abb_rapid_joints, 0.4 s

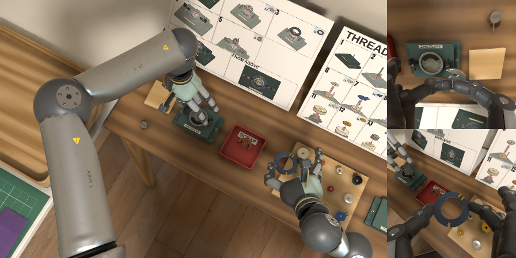R joints 7 -2 -20 126 -62 -78 142, 505 40 165, 64 42 -64, 55 -83 1, 51, tips 0 -35 145, 23 78 145, 0 34 146, -23 78 145. L joints 103 43 -124 81 -66 16 27, 587 347 90, -2 -5 -100, 18 98 -5, 0, tips 0 11 128, 23 -82 143, 0 -7 130, -23 -87 141. Torso joints 745. Camera 158 120 1271, 29 14 -95, 40 -91 -1
T_ROB_R: MoveAbsJ [6.8,-2.3,-19.9,126.5,-61.6,-78.3,142.1], vmax, fine, tool0;
T_ROB_R: g_MoveTo 51.4;
T_ROB_R: Set_thumb [0.0,-35.3,144.9];
T_ROB_R: Set_index [23.0,77.6,144.8];
T_ROB_R: Set_middle [0.0,33.7,146.5];
T_ROB_R: Set_ring [-23.0,77.7,145.4];
T_ROB_L: MoveAbsJ [102.6,43.3,-123.8,80.5,-65.8,15.8,27.0], vmax, fine, tool0;
T_ROB_L: g_MoveTo 0.0;
T_ROB_L: Set_thumb [0.0,11.1,128.3];
T_ROB_L: Set_index [23.0,-82.2,142.7];
T_ROB_L: Set_middle [0.0,-6.6,130.0];
T_ROB_L: Set_ring [-23.0,-86.5,141.4];
Set_torso [745.1];

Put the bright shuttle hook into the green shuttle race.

T_ROB_R: MoveAbsJ [6.8,-2.4,-19.9,126.5,-61.7,-78.4,142.1], vmax, fine, tool0;
T_ROB_R: g_MoveTo 36.8;
T_ROB_R: Set_thumb [0.0,-23.8,142.8];
T_ROB_R: Set_index [23.0,77.9,144.8];
T_ROB_R: Set_middle [0.0,16.3,143.1];
T_ROB_R: Set_ring [-23.0,78.4,145.0];
T_ROB_L: MoveAbsJ [103.8,40.3,-126.0,81.6,-65.6,17.1,-5.4], vmax, fine, tool0;
T_ROB_L: g_MoveTo 0.1;
T_ROB_L: Set_thumb [0.0,8.6,126.9];
T_ROB_L: Set_index [23.0,-81.9,142.9];
T_ROB_L: Set_middle [0.0,-2.4,127.4];
T_ROB_L: Set_ring [-23.0,-86.4,141.4];
